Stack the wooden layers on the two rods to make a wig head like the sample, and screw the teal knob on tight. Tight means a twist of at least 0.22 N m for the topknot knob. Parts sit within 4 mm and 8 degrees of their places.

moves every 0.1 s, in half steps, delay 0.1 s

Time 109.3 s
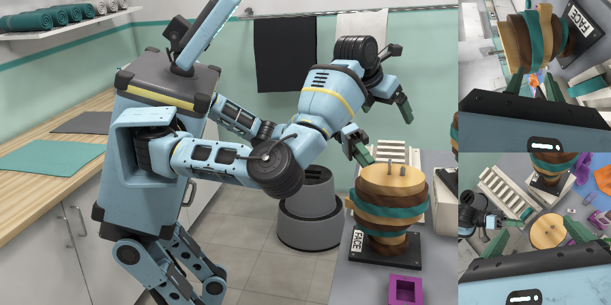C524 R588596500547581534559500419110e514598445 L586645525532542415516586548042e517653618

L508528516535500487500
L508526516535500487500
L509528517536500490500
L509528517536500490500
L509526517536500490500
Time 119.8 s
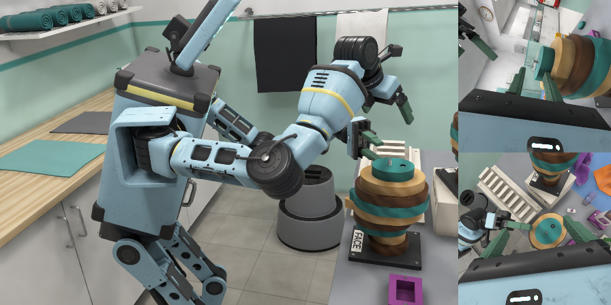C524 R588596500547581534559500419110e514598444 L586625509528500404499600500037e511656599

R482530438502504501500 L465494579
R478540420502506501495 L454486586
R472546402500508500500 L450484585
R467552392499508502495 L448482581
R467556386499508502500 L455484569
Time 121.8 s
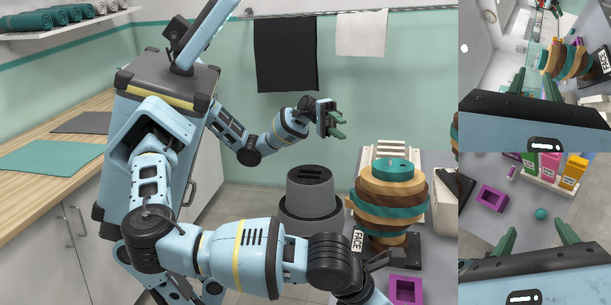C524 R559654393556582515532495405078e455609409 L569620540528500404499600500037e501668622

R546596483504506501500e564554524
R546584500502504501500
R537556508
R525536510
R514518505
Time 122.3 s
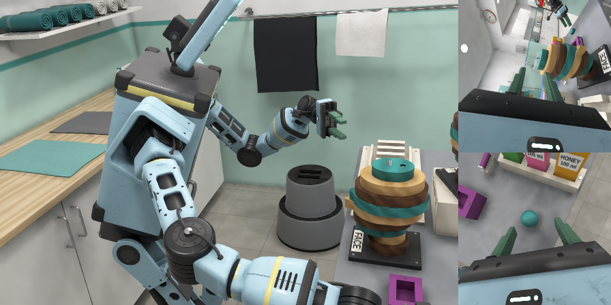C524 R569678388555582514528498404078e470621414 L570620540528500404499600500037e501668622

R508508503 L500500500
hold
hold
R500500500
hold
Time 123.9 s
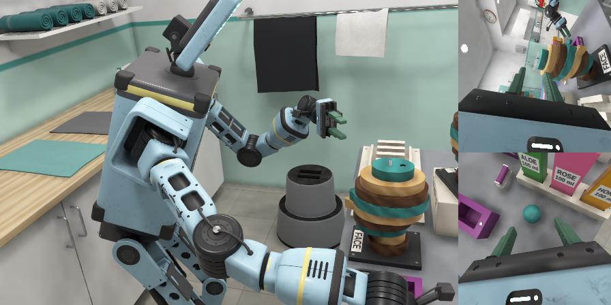C524 R583680401555582519535498406078e483625421 L570620540528500404499600500037e501668622

R502500501
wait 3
R502502501
R505504504
R508506503
R508508503
R508508503502500501500
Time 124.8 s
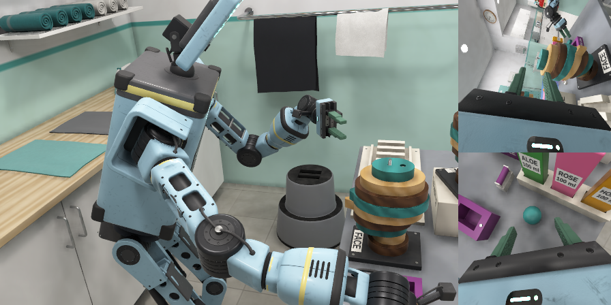C524 R584681401555582519535498406078e484626422 L570620540528500404499600500037e501668622

R509506505
R508506506
R506508505
R508508503
R508508503
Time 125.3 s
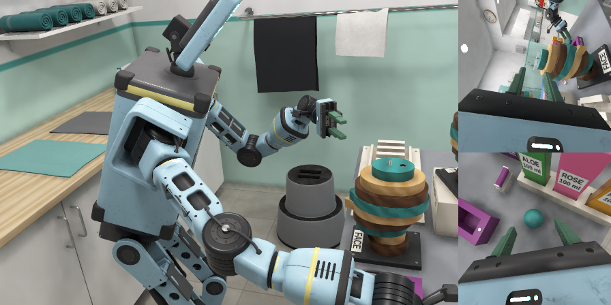C524 R586683403554582519535499406078e487626424 L570620540528500404499600500037e501668622

R508508506
R508506503
R508506503
R509506505
R509508505
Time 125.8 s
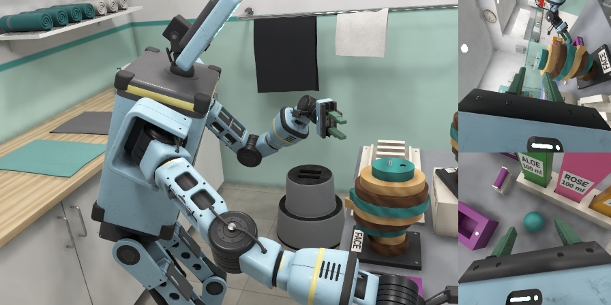C524 R588685404554582519535499406078e490627426 L570620540528500404499600500037e501668622

R509508505
R508508503500500500488
R506508505
R506510502500500500479
R506510502
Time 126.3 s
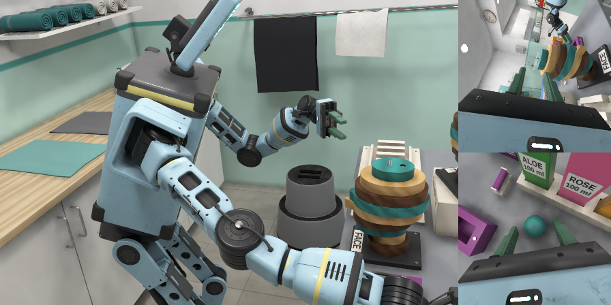C524 R590687405554582519535499406070e494628429 L570620540528500404499600500037e501668622

R506508502
R504506501
hold
hold
R500500500500500500476
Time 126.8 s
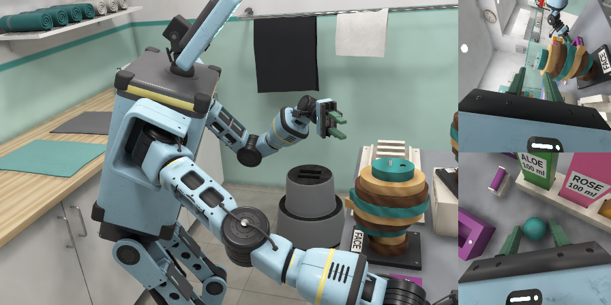C524 R592689405554582519535499406056e496628431 L570620540528500404499600500037e501668622

hold
hold
hold
hold
hold
R488482496
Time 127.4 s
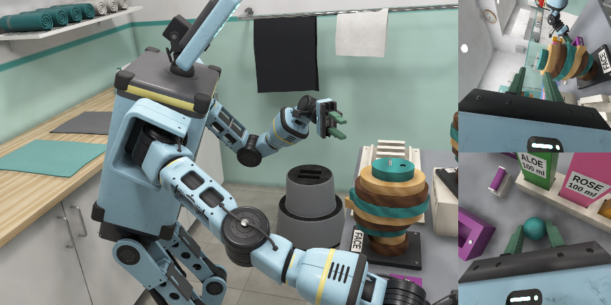C524 R592689405554582519535499406043e496628432 L570620540528500404499600500037e501668622

R477462490
R464436485
R458416485500500500500
R461396485498496499500
R472382491498492499500
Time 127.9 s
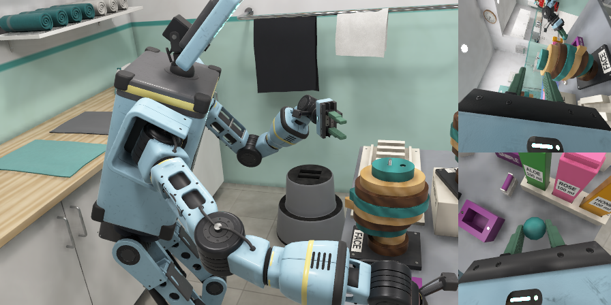C524 R584674402554582518535498406043e484624421 L569620540528500404500600500037e501668622

R485374506499488502500
R497378523500486503500
R503390552500484503500
R506406580503484502500
R509424600505484504500
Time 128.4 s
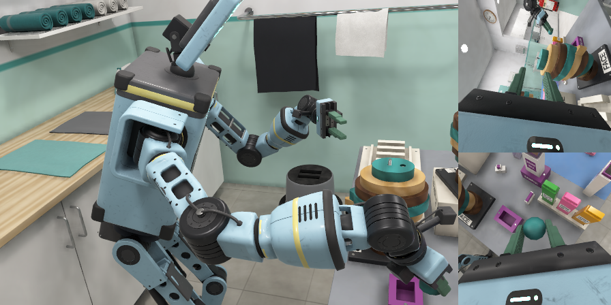C524 R581645407552582524545498411043e481613417 L570620540528500404499600500037e501668622

R509438610506484505500
R511448617508484503500
R511450620506482502500
R510452621504482501500
R508452620503484500500
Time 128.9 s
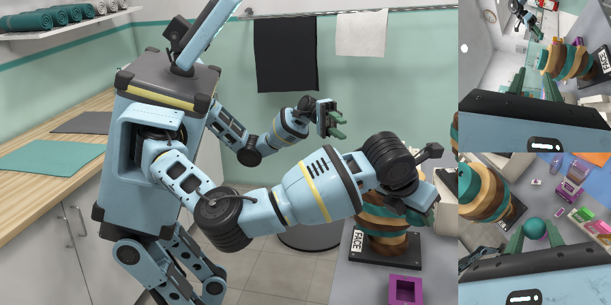C524 R585627440544582536559504419043e488609420 L570620540528500404499600500037e501668622

R510454621501486498500
R510458621500488497500
R509464623498488496500
R507472622496488495500
R504486609496490495500
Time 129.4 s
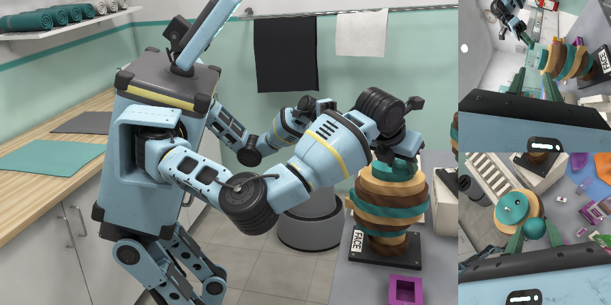C524 R588616473541581541569502427043e499607428 L570620540528500404499600500037e501668622

R502496592498492496500
R500500568
R499504547
R499506524
R500506507e498496499
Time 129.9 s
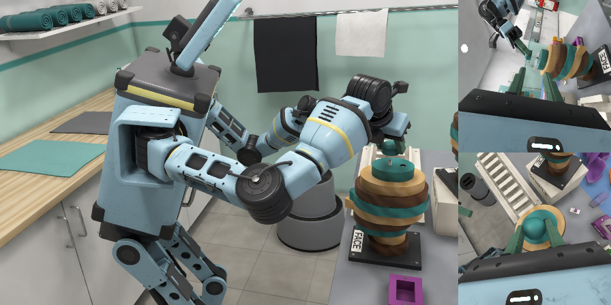C524 R588616493541581542572499430043e507607436 L570620540528500404499600500037e501668622

hold
R500502497
hold
hold
hold
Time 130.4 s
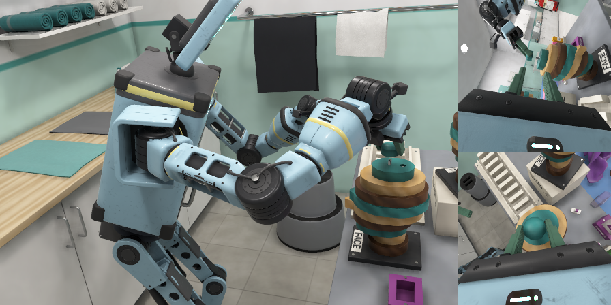C524 R588617493541581542572500430043e507606436 L570620540528500404499600500037e501668622

R500502500
R500506500498500499500
R500510500
R502512501
R502512501
R500510500
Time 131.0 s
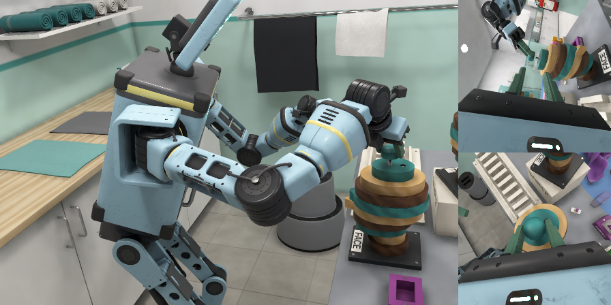C524 R589619493541581541572499430043e506607436 L570620540528500404499600500037e501667622

R500508500
R500508500
R500510500
R500512500
R500512500
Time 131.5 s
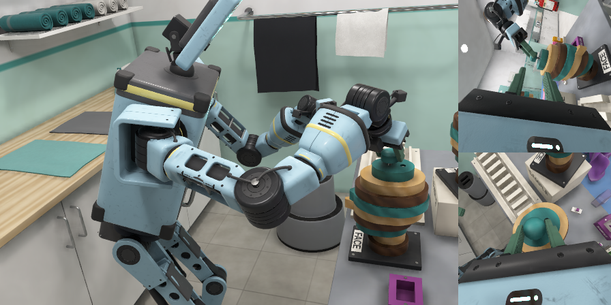C524 R589621493541581541572499430043e506609435 L570620540528500404499600500037e501667622

R500510500
R500508500
R500508500
R498508499
hold
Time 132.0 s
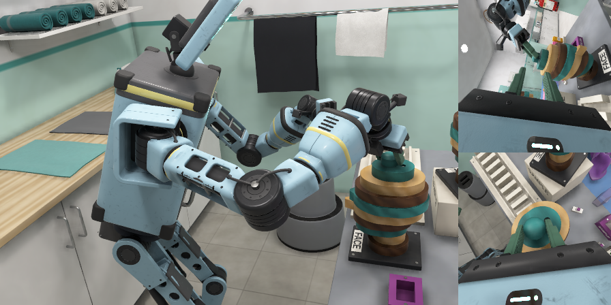C524 R589623493541581541572499430043e506610435 L569620540528500404500600500037e501667622

R500500500500500500500
hold
hold
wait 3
R498500499497500500515
hold
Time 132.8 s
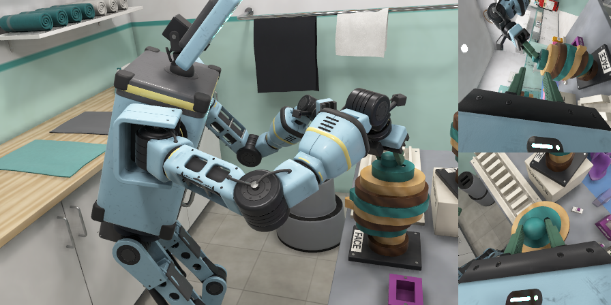C524 R589623493542581541572499430044e506610435 L570620540528500404499600500037e501668622

hold
hold
R502500501500500500510
R500502500492494507500
R500502500482486517500
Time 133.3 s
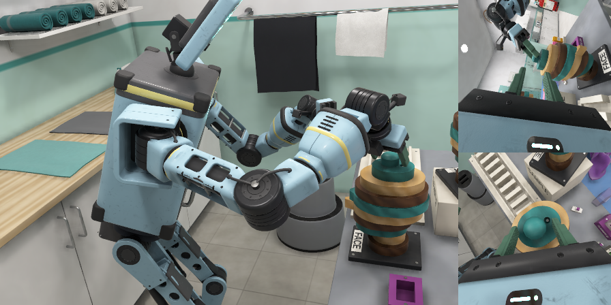C524 R589623493541581541572498430068e506610435 L570620540528500404499600500037e501667622

R499502502473472522500
R499504502463456525500
R498504499460440522500
R497504498459428517500
R497504498463418509500
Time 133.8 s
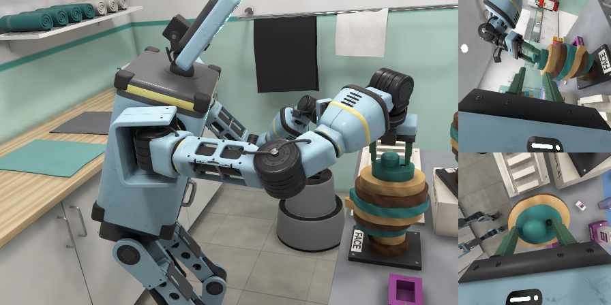C524 R588624493511597523593498464068e516600449 L570620540528500404499600500037e501667622

R500502497469412504500e519458547
R500500497476410499500
R500500497482410497500e505476516
R500500500488408496500e500476507
R501500498494408498500
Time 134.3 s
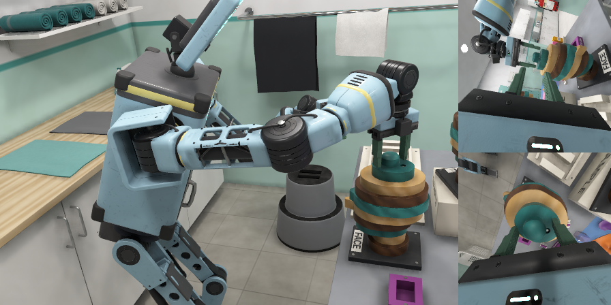C524 R588625493500600501590499544068e521591460 L570620540528500404500600500037e501668622

R500500500498408499500
R500504500500408500500
R500500500500408500500
R500500500500408500500
R500500500500418500500
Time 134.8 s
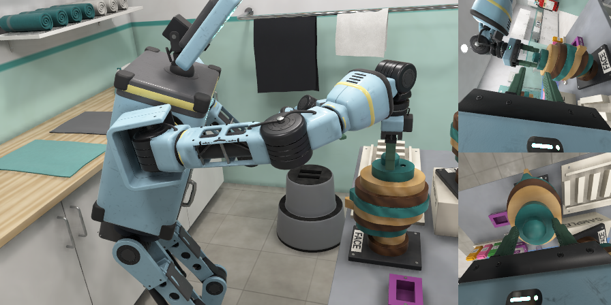C524 R588625493501600499525500597068e521589460 L570620540528500404499600500037e501668622

R500500500500430503500
R500500500500446503500
R500500500500464500500
R500500500500480500500
R500500500500492500500
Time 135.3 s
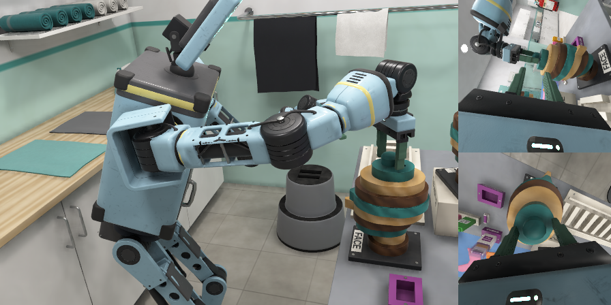C524 R588625493501600500474501597068e521589460 L570620540528500404499600500037e501668622

hold
hold
hold
R500498500501500498488
R500496500501500498464
hold
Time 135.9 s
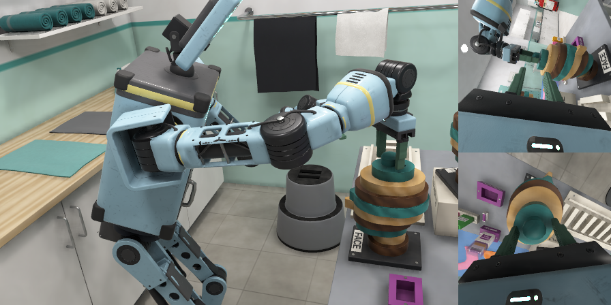C524 R588625493501600500472500596060e521589460 L570620540528500404499600500037e501668622

hold
hold
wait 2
R500500500500518500500
R500504500500550500500
R500506500500574500500
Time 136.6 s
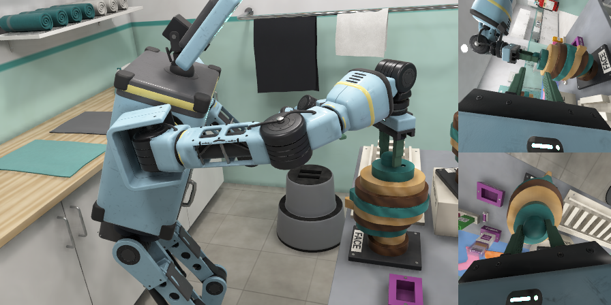C524 R588625493502600500477500597042e521589460 L570620540528500404499600500037e501668622

R500510500500582500500
R500510500500582500500
R500510500502582501500
R502510501502580501500
R502508501500580500500
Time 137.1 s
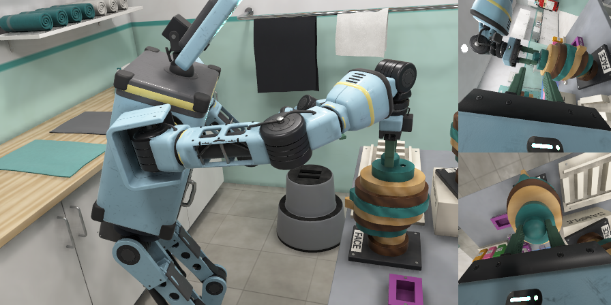C524 R588625493501600500547499588042e521589460 L569620540528500404499600500037e501668622

R502508501500582500500
R502508501500582500500
R502508501501582498500
R502506501501580498500
R502506501500582500500
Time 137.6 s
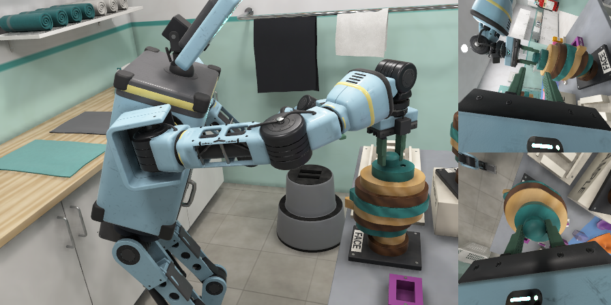C524 R588625493501600500592499539042e521590460 L569620540528500404499600500037e501668622

R502506501501582498500
R502506501501582498500
R502506501500582500500
R502506501500582500500
R502506501500582500500
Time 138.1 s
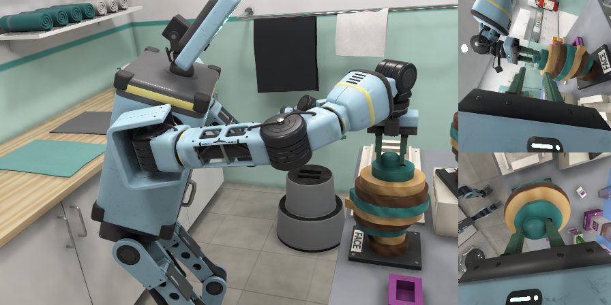C524 R588625493501600500591499458042e521590460 L569620540528500404500600500037e501668622

R502504501500580500500
R502504501500580500500
R502504501500582500500
R502504501500582500500
R502504501500582500500
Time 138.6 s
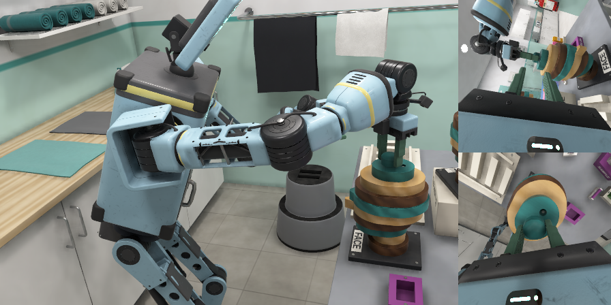C524 R588625493501600500537500407042e521590460 L569620540528500404499600500037e501668622

R502504501500582500500
R502504501500582500500
R503504500500580500500
R503504500500580500500
R503504500500582500500
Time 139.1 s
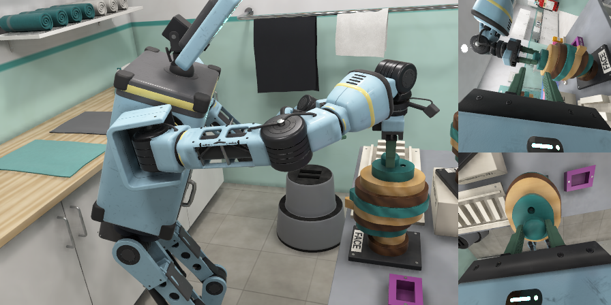C524 R588625493501600500463501407042e521591460 L569620540528500404500600500037e501668622

R503504500500582500500
R503506500500582500500
R503506500500584500500
R503504500500582500500
R503504500500582500500
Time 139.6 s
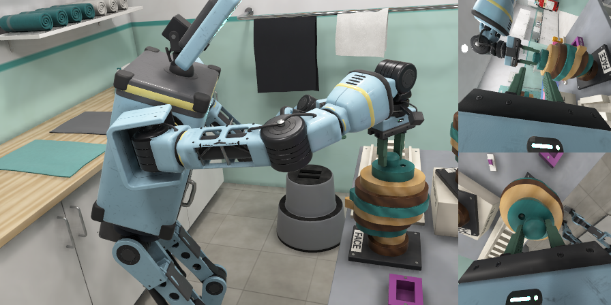C524 R588625493501600500409501458042e521591460 L569620540528500404500600500037e501667622

R503506500500582500500
R503506500500582500500
R501506498500580500500
R501506498500582500500
R500506500500582500500
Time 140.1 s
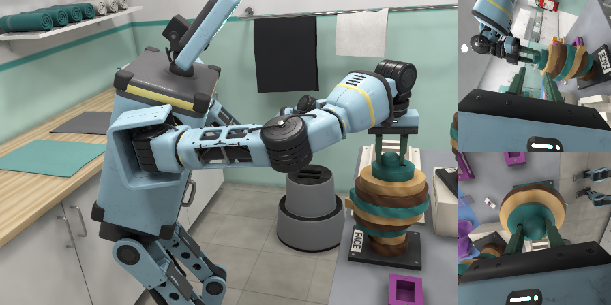C524 R588625493501600500405501531042e521591460 L569620540528500404500600500037e501668622

R500506500500560500500
hold
hold
R500500500
hold
hold
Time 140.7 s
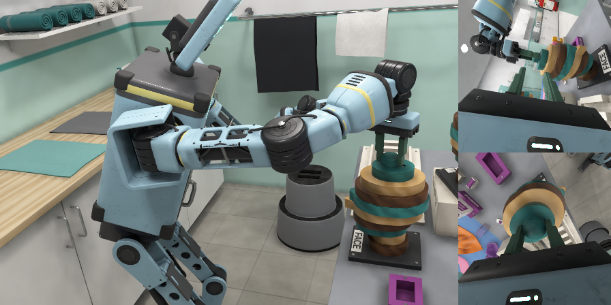C524 R588625493501600500425501567042e521592460 L570620540528500404499600500037e501668622

hold
hold
R500500500500500500511
hold
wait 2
R500502500500476500500
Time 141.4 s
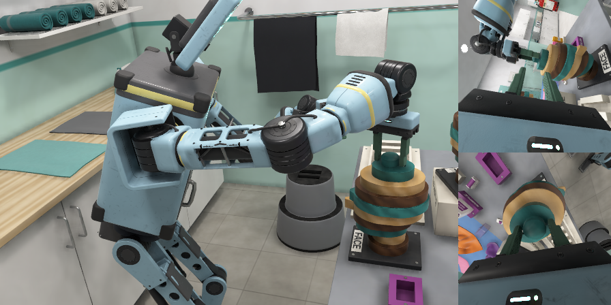C524 R588625493501600500425501567053e521592460 L570620540528500404500600500037e501667622

R500506500500432500500
R500506500500402500500
R500502500500392500500
R500500500500388500500
R500500500500390500500
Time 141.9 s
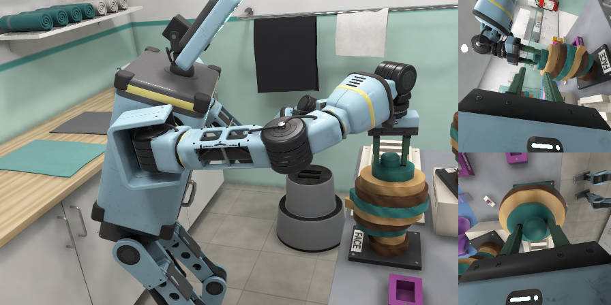C524 R588626493501600500400501510053e521592460 L570620540528500404499600500037e501668622

R500500500500390500500
R500498500498390499500
R500500500498388499500
R500500500500390500500
R500500500500390500500
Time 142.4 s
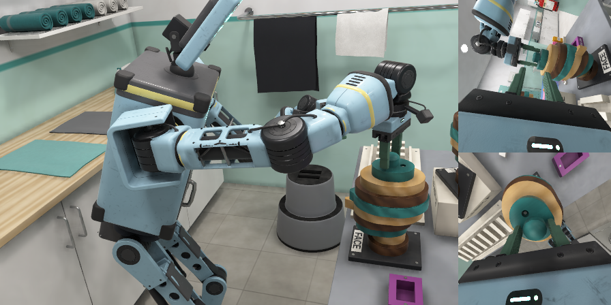C524 R588625493502600500441501419053e521591460 L570620540528500404499600500037e501668622

R500500500500388500500
R501500498500390500500
R501500498500390500500
R500500500500390500500
R500500500500390500500
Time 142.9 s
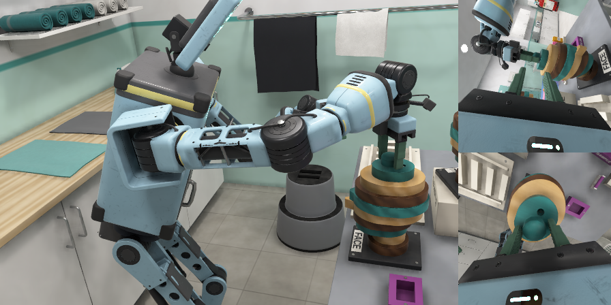C524 R588625493501600501538500408053e521591460 L570620540528500404499600500037e501668622

R500498500500390500500
R500498500498390499500
R500500500498390499500
R500500500500390500500
R500500500500390500500
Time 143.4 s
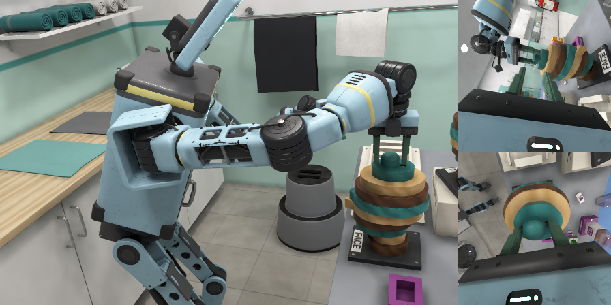C524 R588625493502600500599498485053e521591460 L570620540528500404499600500037e501668622

R500500500500390500500
R500500500500390500500
R500498500500390500500
R500498500499388502500
R500500500499390502500
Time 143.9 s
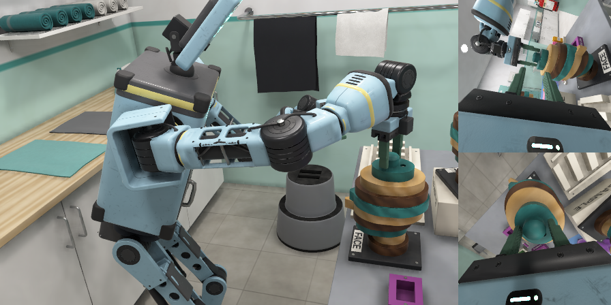C524 R588625493502600500564499577053e521590459 L570620540528500404499600500037e501668622

R502500501500390500500
R500500500500388500500
R500500500500414500500
R500500500500458500500
hold
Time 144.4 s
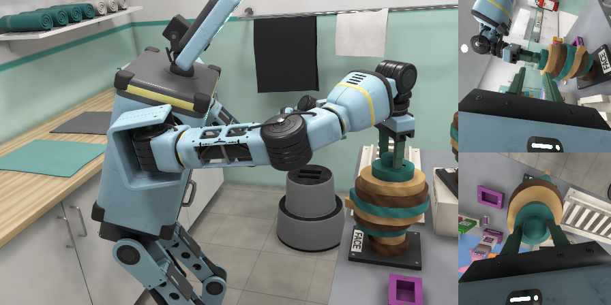C524 R588625493501600500474500596053e521590460 L570620540528500404499600500037e501668622

hold
R500500500500500500479
hold
hold
R500500500
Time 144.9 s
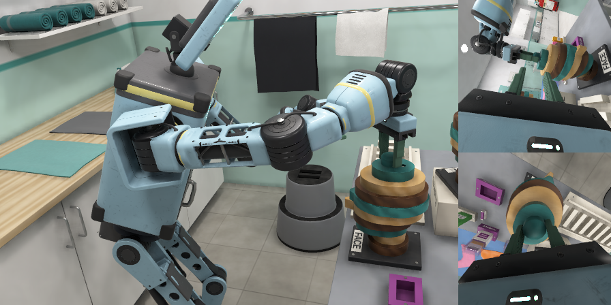C524 R588625493501600500469500595042e521590460 L570620540528500404499600500037e501668622

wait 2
R500500500500546500500
R500500500500592500500
R500500500500610500500
R500500500500610500500
R500500500500612500500
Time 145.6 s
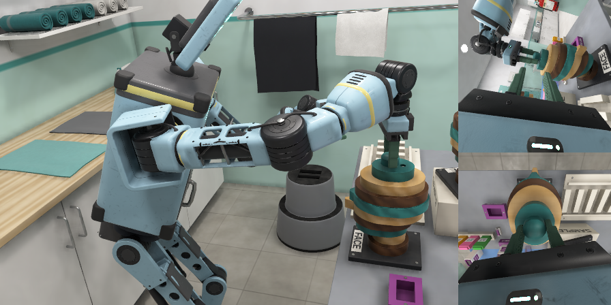C524 R588625493501600500511500599042e521590460 L570620540528500404499600500037e501668622

R500500500500612500500
R500500500500610500500
R500500503500610500500
R500500503500612500500
R502500501500612500500
